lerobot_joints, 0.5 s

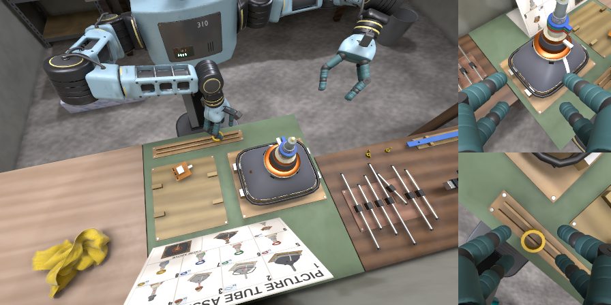R joints 108 19 -102 112 -82 74 -40, 377 19 106, 9 8 -99, 66 -75 0, 47, tips 19 -32 131, 19 32 131, -19 32 131, -19 -32 131. L joints 85 94 -60 113 -63 71 -112, 462 331 284, 52 -49 -70, -69 -73 0, 57, tips 19 37 131, 19 -37 131, -19 -37 131, -19 37 131. Torso joints 564. Base. Camera 769 -53 723, -43 11 -90, 27 96 -2
{"right_j1.pos": 107.8, "right_j2.pos": 18.9, "right_j3.pos": -101.7, "right_j4.pos": 111.9, "right_j5.pos": -81.7, "right_j6.pos": 74.2, "right_j7.pos": -40.2, "right_grip.pos": 42, "right_thumb_x.pos": 18.6, "right_thumb_y.pos": -31.9, "right_thumb_z.pos": 131.2, "right_index_x.pos": 18.6, "right_index_y.pos": 31.5, "right_index_z.pos": 130.9, "right_middle_x.pos": -18.6, "right_middle_y.pos": 31.5, "right_middle_z.pos": 130.8, "right_ring_x.pos": -18.6, "right_ring_y.pos": -31.6, "right_ring_z.pos": 130.7, "left_j1.pos": 84.8, "left_j2.pos": 94.1, "left_j3.pos": -59.6, "left_j4.pos": 112.8, "left_j5.pos": -62.7, "left_j6.pos": 70.6, "left_j7.pos": -112.0, "left_grip.pos": 51, "left_thumb_x.pos": 18.6, "left_thumb_y.pos": 36.7, "left_thumb_z.pos": 130.9, "left_index_x.pos": 18.6, "left_index_y.pos": -36.6, "left_index_z.pos": 131.3, "left_middle_x.pos": -18.6, "left_middle_y.pos": -37.5, "left_middle_z.pos": 131.0, "left_ring_x.pos": -18.6, "left_ring_y.pos": 37.2, "left_ring_z.pos": 130.8, "t1.pos": 564.4, "forward.pos": 0.0, "left.pos": 0.0, "turn_left.pos": 0.0}

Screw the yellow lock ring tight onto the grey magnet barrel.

{"right_j1.pos": 105.1, "right_j2.pos": 17.6, "right_j3.pos": -104.3, "right_j4.pos": 111.4, "right_j5.pos": -79.8, "right_j6.pos": 75.9, "right_j7.pos": -40.8, "right_grip.pos": 42, "right_thumb_x.pos": 18.6, "right_thumb_y.pos": -32.0, "right_thumb_z.pos": 131.2, "right_index_x.pos": 18.6, "right_index_y.pos": 31.4, "right_index_z.pos": 130.9, "right_middle_x.pos": -18.6, "right_middle_y.pos": 31.8, "right_middle_z.pos": 130.8, "right_ring_x.pos": -18.6, "right_ring_y.pos": -31.8, "right_ring_z.pos": 130.7, "left_j1.pos": 84.8, "left_j2.pos": 94.1, "left_j3.pos": -59.6, "left_j4.pos": 112.8, "left_j5.pos": -62.7, "left_j6.pos": 70.6, "left_j7.pos": -111.9, "left_grip.pos": 52, "left_thumb_x.pos": 18.6, "left_thumb_y.pos": 36.9, "left_thumb_z.pos": 130.9, "left_index_x.pos": 18.6, "left_index_y.pos": -37.5, "left_index_z.pos": 131.2, "left_middle_x.pos": -18.6, "left_middle_y.pos": -37.6, "left_middle_z.pos": 131.0, "left_ring_x.pos": -18.6, "left_ring_y.pos": 37.3, "left_ring_z.pos": 130.9, "t1.pos": 564.4, "forward.pos": 0.0, "left.pos": 0.0, "turn_left.pos": 0.0}
